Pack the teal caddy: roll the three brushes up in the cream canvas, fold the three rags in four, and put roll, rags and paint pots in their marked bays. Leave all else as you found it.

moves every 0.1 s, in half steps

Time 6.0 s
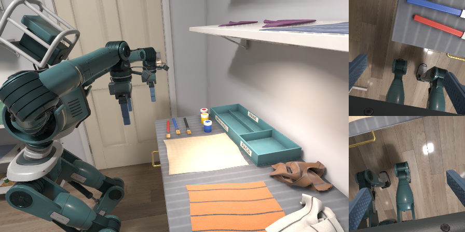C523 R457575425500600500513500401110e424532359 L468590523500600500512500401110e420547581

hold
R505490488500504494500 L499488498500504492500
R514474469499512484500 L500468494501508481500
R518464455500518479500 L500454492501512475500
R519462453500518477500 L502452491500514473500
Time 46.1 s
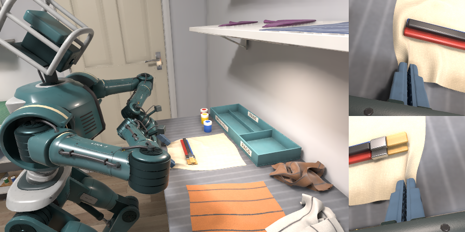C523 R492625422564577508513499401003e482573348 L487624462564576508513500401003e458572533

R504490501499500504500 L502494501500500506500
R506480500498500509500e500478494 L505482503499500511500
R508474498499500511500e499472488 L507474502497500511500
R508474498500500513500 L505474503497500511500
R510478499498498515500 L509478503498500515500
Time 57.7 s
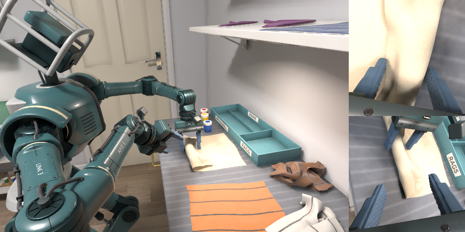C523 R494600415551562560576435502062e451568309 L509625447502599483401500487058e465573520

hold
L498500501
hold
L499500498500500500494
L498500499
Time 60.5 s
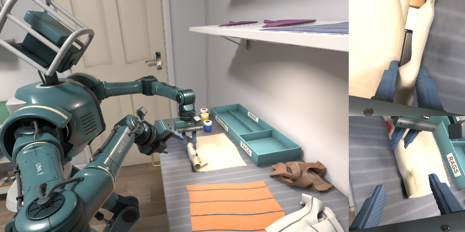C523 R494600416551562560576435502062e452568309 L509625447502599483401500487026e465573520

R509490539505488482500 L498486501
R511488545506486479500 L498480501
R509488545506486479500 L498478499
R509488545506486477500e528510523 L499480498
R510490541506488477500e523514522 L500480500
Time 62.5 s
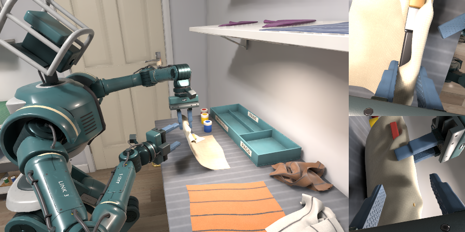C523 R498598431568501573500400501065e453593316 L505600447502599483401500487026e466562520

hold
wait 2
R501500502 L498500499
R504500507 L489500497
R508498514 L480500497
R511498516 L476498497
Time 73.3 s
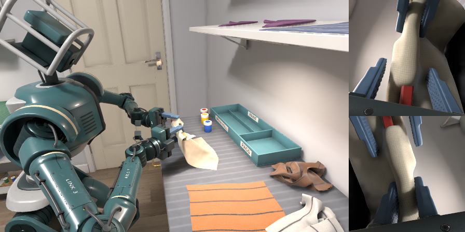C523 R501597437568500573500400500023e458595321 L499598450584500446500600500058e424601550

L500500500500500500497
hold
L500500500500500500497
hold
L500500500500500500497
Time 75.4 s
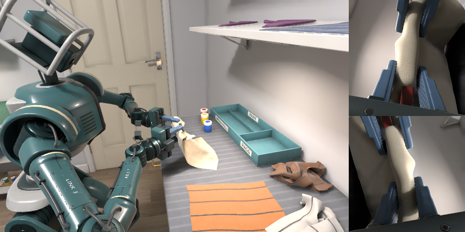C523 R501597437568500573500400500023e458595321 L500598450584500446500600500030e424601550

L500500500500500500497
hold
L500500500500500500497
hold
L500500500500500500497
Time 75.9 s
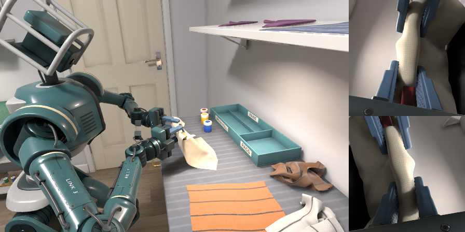C523 R501597437568501573500400501023e458595321 L500598450584500446500600500025e424601550

hold
hold
hold
hold
R500500500501500502500 L500500500501500502500
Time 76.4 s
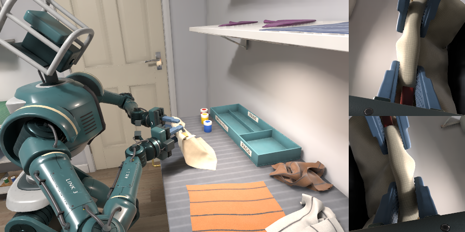C523 R501597437568501573500400501023e458595321 L500598450584500446500600499022e424601550

R500500500498500515500 L500502500498500515500
R500502500498500528500e520464503 L500504500496500528497
R498502501497500532500 L500504500495500533509
R498502501495500533500 L498504501498500534497
R498502501496498535500 L498504499498500534500
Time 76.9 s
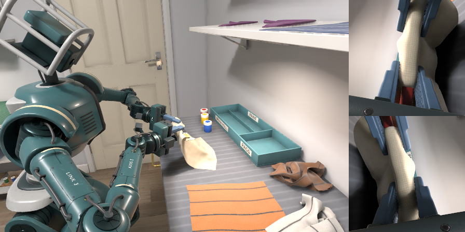C523 R501598437566518573523403503023e462587321 L499598450582518446477597496022e429594552

R498504501496500535500 L498504499496500535500e525454505
R498502501495500533500 L498506499496500535496
R496502501495498533500 L498506501496500535509
R498502501496498535500 L498504499496502535497
R498504501496500535500 L498502499496502535500
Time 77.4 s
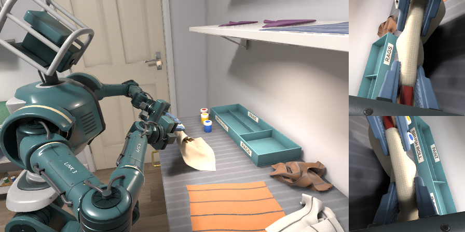C523 R501599436556542572553416507023e466576322 L499599450573541445447584492019e434583552

R496502501495500533500 L498504499496500535500
R496502501495500533500 L498504499496500535500
R496502501496500535500 L498502499498500534500
R496504501496500535508 L498502499496500535496
R496504499496500535500 L496502499496500535509
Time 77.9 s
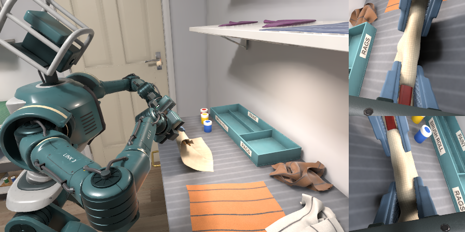C523 R500600436539560570577437510022e469568324 L498600450556560443423562490018e438575552

R496502499496500535500 L496502499495500533500
R496500499496500535500 L498502499495500533500
R496502499496500535500 L498502499496500535500
R496502501495498533500e510486514 L496502499496500535500e511494495
R496502501495498533500 L496502499495500533500
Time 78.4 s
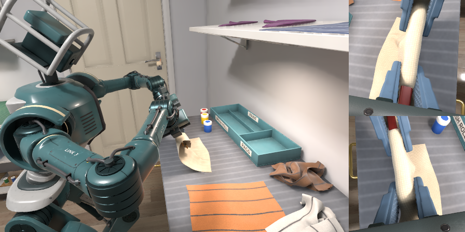C523 R499600436518572567593466512022e471564327 L497601450534572440407534488019e442572549

R496500499496500535500 L496502499495500533500
R496500499496500535500 L496502499496500535500
R496500499496500535500 L498500499496500535500
R494502500495500533500 L498500501495500533500
R496500499497500532500 L496500499495500533500
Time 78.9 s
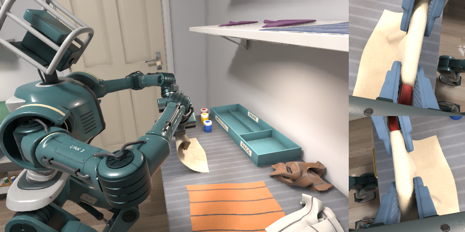C523 R498600436493577564599498513022e474565331 L496601450510577437401502487019e447573545

R496500499496500535500 L496498499495500533500e515500487
R496500499496498535500e514502521 L496498499495500533500
R494498502495498533500 L496498501496500535500
R494496500495500533500 L498498501496498535500
R496498499496500535500 L498500499495498533500
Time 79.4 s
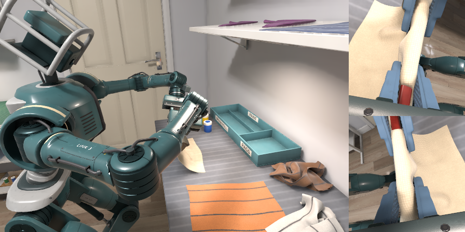C523 R496600436469573560595530512022e478566337 L494600450485573433406469488019e451574541

R496500499496498535500 L496500499495500533500
R496500499495498533500 L496498501496500535500
R496498501497500532500 L498498499495500533500
R496498499498500534500 L498498499497500532500e515504481
R496498499496500535500 L498498501498500534500
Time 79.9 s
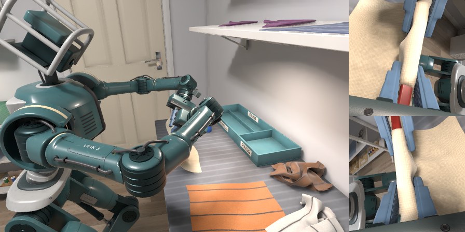C523 R495599436447562558580559511022e481571343 L493600449463562431420441490019e455576536

R496496499495498533500e509504522 L498498501496498535500
R496496499496498535500 L496498499495498533500
R496496501496500535500 L496498499495500533500
R496496499496500535500 L498498501496500535500
R498496499497498532500e503536524 L498498499496500535500
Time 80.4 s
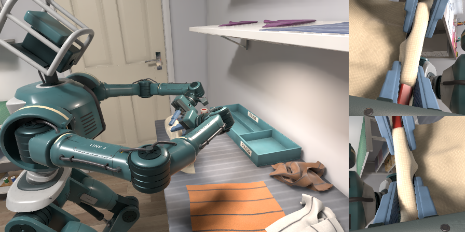C523 R494598436429544556557582507022e483574349 L492599449446544428443418493019e458580530

R498496499497498532500e501544525 L498496499495500533500
R498496501496500535500 L498496501495500533500
R498496501496500535500e498534521 L498498501498498534500
R498496499498500534500 L500496500498500534500
R498496499498500534500e496538520 L500496500495500533500e503532480
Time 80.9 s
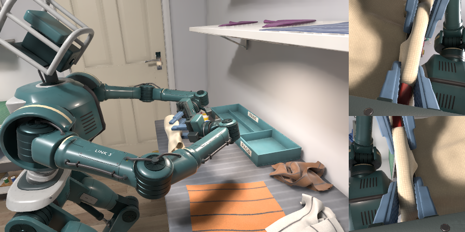C523 R494598436420524554531595504022e483584355 L492597449436524427469405496019e460585525

R498494501496498535500e495542525 L500498500495500533500
R500494500496498535500 L498496501496498535500e497540482
R499494498497500532500e490536515 L500496500497498532500
R499498498499500519500 L500498500497500520500e497524488
L500500500
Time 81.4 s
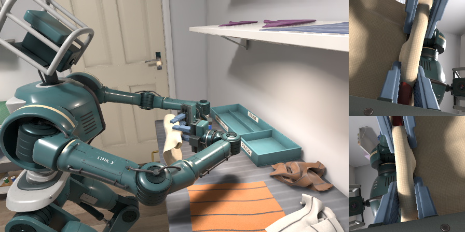C523 R494597436416500554500600500022e481593360 L492596449432500426500400500019e460593521

R500498500
hold
hold
hold
hold
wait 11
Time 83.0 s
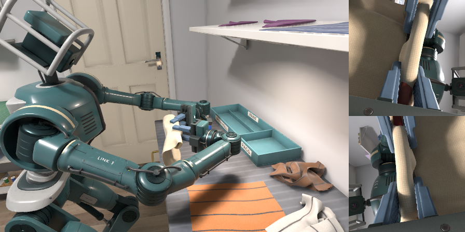C523 R494596436416500554500600500022e481593360 L492596449432500426500400500019e459594521

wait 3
L500502500500500500513
hold
hold
L500500500
hold
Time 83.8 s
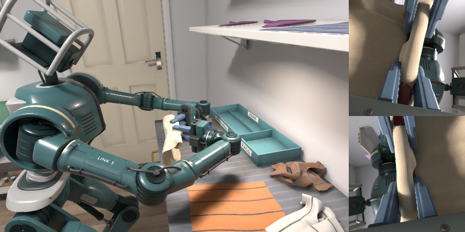C523 R494596436416500553500600500022e481593360 L492596449432500426500400501021e459594521

hold
hold
hold
L500500500500500500514
hold
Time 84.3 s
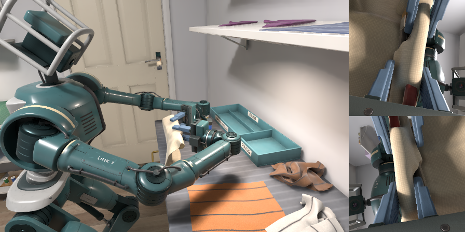C523 R494596436415500553500600500022e481593360 L492596449432500426500400500041e459594521

hold
hold
hold
hold
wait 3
L502498501500500500524
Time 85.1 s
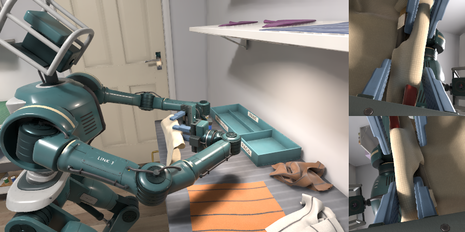C523 R494596436415500553500600500022e481593360 L492596449432500426500400500046e459594521

L508498506
L515500510501500498528
L514500511502500487500
L509498508503500476515
L504498507504500472500
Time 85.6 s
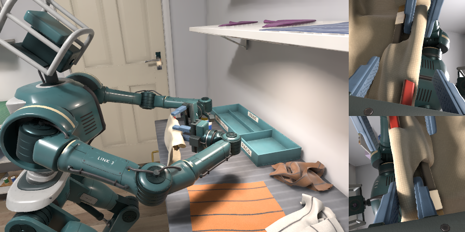C523 R494596436415500553500600500022e481593360 L494596451433507427490400499079e461591520

L505498509504500470504
L505498509505500469500
L504498507505500469500
L502498506504500470500
L499498502504500470503
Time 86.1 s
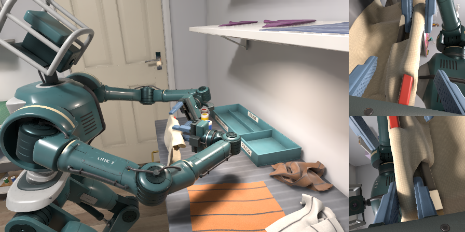C523 R494596436416500553500600500022e481593360 L495596453437527427465406495083e460587524

L499496502504500470500
L499496502504500470500e492480523
L499496502504500472500
L499496502504500472503
L499496502505500469500
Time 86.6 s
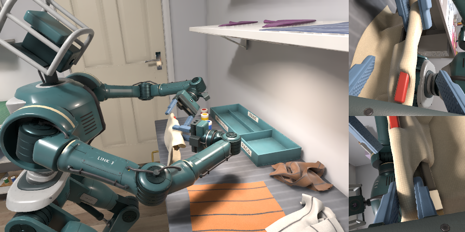C523 R494596436416500553500600500022e481593360 L495595454449548429438422492089e458583530

L499496502505500469500
L501496502504500470500
L501496502504500470500
L501494504504500472500
L499494502504500470503
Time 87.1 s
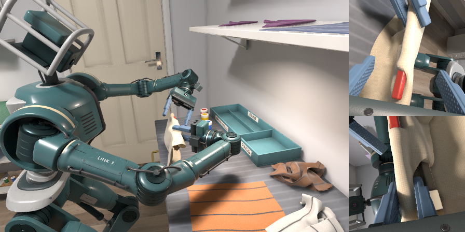C523 R494596436415500553500600500022e481593360 L495594454465563431418443489089e455580536

L498498501504500470500e482488524
L498502499505500469500
L496504499505500467500
L496502499503500468500
L496502499504500470500
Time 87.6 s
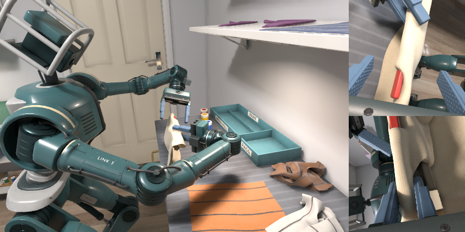C523 R494596436415500553500600500022e481593360 L494594454487573433405471488092e450578542

L497502497505500469500
L498502499505500467500
L498502499505500467503
L496502499504500470500
L495500497504500470500
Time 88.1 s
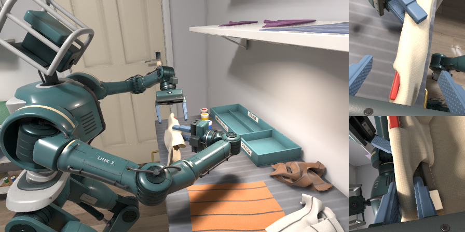C523 R494596436415500553500600500022e481593360 L493595454510577436401502487095e445578546

L497500497505500467500
L498500499505500467500e478494519
L498500499505500469500
L498498499505500469500
L499502498504500470500
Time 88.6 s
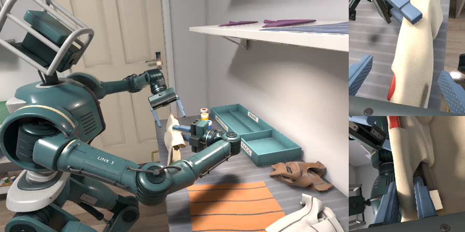C523 R494596436415500553500600500022e481593360 L492595453533573440406532488095e440577550

L501504498504500470500
L501504498504502470500
L501504498504502470497
L501504498504500470496
L501504496504500472500
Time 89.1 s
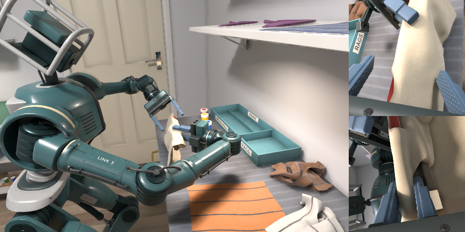C523 R494596436416500553500600500022e481593360 L493596453553562442420558489091e435580553

L501502498504500472500
L501502498504500470500
L501504498504500470500
L501504498504500470500
L501502498504500470500
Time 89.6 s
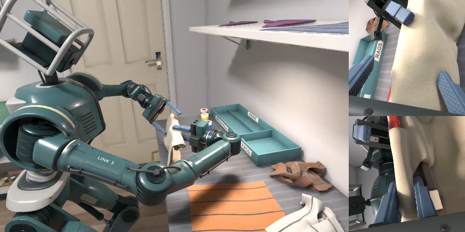C523 R494596436416500553500600500022e481593360 L493597452567548444437577492091e432586553

L501500498505500469497
L503500497505500469500
L505500496505500467497
L505500496504500465500
L505500496504500465497
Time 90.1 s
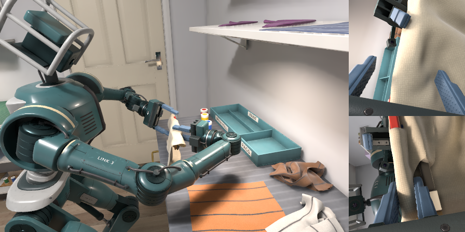C523 R494596436416500554500600500022e481593360 L495597451580526445466594496086e427594552

L506498498504500465500e480530496
L504498499504500465497
L504500499505500467500
L506500498504500470497
L507498496503500480500
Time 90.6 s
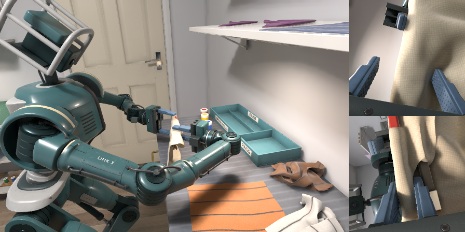C523 R494596436416500554500600500022e481593360 L496597450584502446497600499077e421604550

L511498495502500493497
L515498494499500498500
L513498494500500500497
L508498498
L502500499500500500497
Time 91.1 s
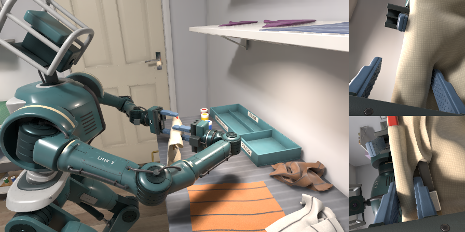C523 R494596435416500554500600500021e481593360 L499596449584500446500600500071e423605549

hold
L500500500500498500497
hold
L500500500498500501497
hold
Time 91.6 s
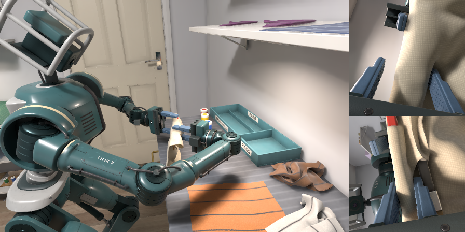C523 R494596436416500554500600500021e481593360 L499596449584500446500600500062e423605548

L500500500500500500497
hold
L500498500500500500497
hold
L500500500500500500497
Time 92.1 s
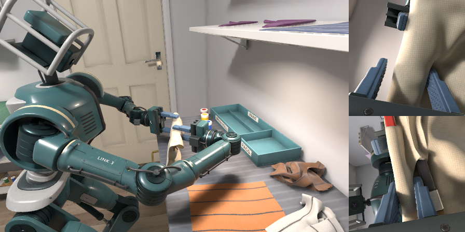C523 R494596436416500553500600501021e481593360 L499596449584500446500600500056e423605548

hold
hold
hold
hold
hold
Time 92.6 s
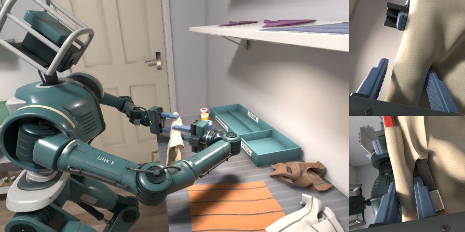C523 R494596436416500553500600501021e481593360 L499597449584500446500600500054e423605548

hold
hold
hold
hold
hold
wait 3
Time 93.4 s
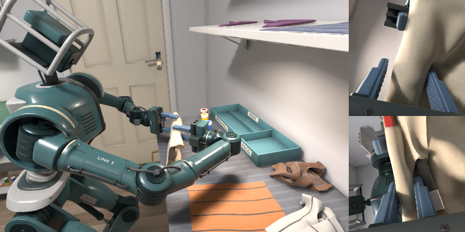C523 R494596436416500553500600501021e481593360 L499597449584500446500600500054e423605548

hold
hold
hold
hold
hold
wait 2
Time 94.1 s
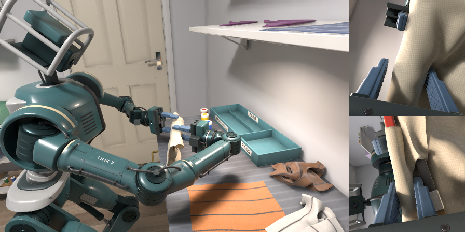C523 R494596436416500553500600500021e481593360 L499596449584500446500600500054e423605548

hold
hold
hold
L504500499499500498497
L506500498499500498496
hold
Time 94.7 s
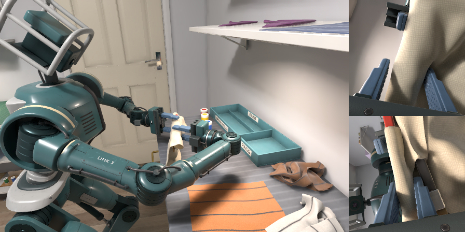C523 R494596436416500553500600501021e481593360 L499597449584500446500600500050e423606548

L502500499500500500497
hold
L500500500500500500497
hold
L500500500500500500497
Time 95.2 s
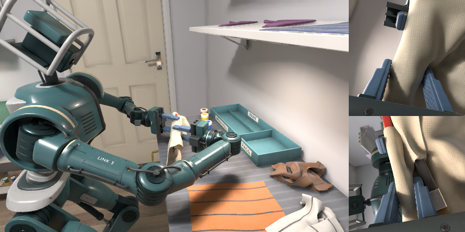C523 R494596435416500553500600501021e481593360 L499597449584500446500600500044e424606548

hold
L499498498500500500497
hold
R500502500498500501508
hold
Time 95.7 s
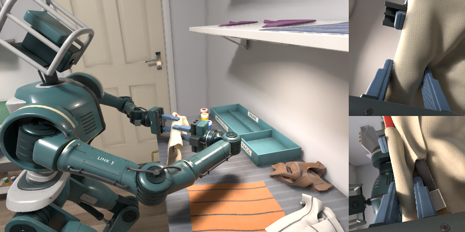C523 R494596435415499553500600501021e481593360 L499597449585501447500600501040e424605548

hold
hold
hold
L500498500
hold
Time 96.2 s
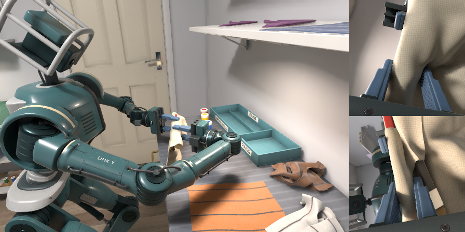C523 R494596435415499553499600501021e481593360 L499597449584500447500600501041e424605548

hold
L500498500498500501496
L500498500498500501509
L500498500498500499509
hold
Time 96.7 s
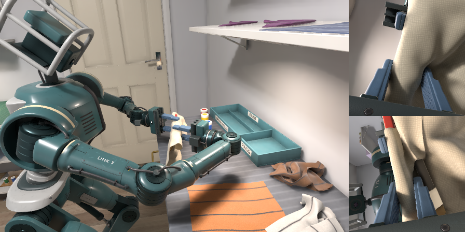C523 R494596435415499553499600501021e481593360 L499597449584500446500600500041e424606548

hold
hold
hold
hold
hold
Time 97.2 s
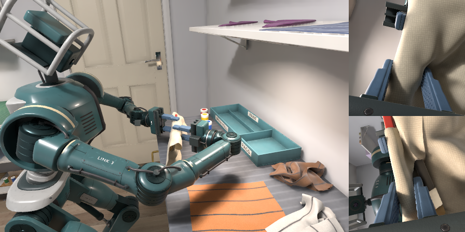C523 R494596435415499553500600501021e481593360 L499597449584500446500600500041e423606548

hold
hold
hold
hold
hold
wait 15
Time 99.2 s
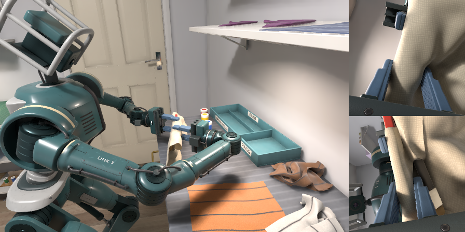C523 R494596435415499553500600500021e481593360 L499597449584500446500600500041e423606548

hold
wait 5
L500496500
hold
hold
hold
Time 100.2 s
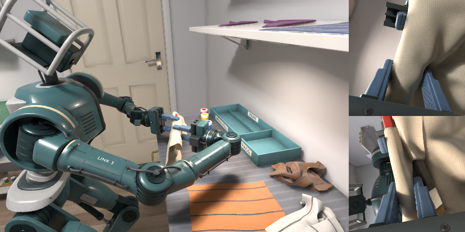C523 R494596435415499553500600501021e481593360 L499597449584500446500600500041e424606548

R498502501500500500510
R498500501500500500509
R500496500500500500507 L500500500500500500497
R500494500
R502496499 L500502500500500500497
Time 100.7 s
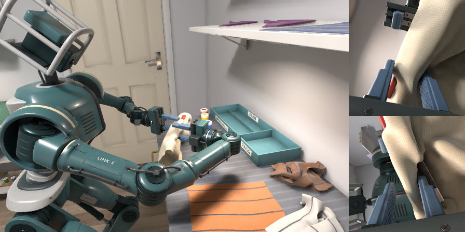C523 R494596436415499553499600501033e481593360 L499596449584500446500600500034e424606548

R507498496
R512498492500500500503 L502500499500500500497
R516500491
R516500489499500498512 L500500500500500500497
R514500492500500492500
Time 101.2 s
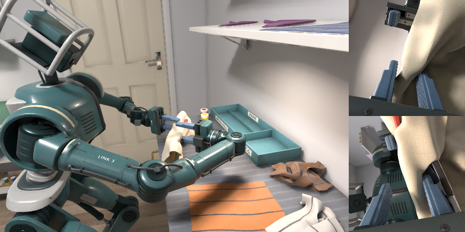C523 R497595433416500554501600500048e481592361 L500596449584500446500600500028e424606548

R509500495502500491500 L500500500500500500497
R502500499501500496500 L500500500
R500500500 L500500500500500500497
R500500500
L500500500500500500497
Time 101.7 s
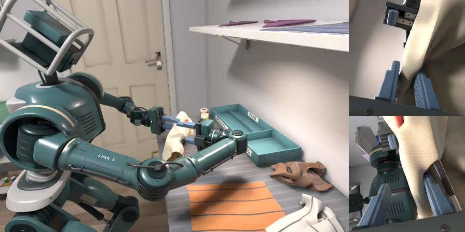C523 R498595433416503554504600501048e482591362 L499596449584500446500600500019e424606548

hold
L500500500500500500497
hold
L500500500500500500497
hold
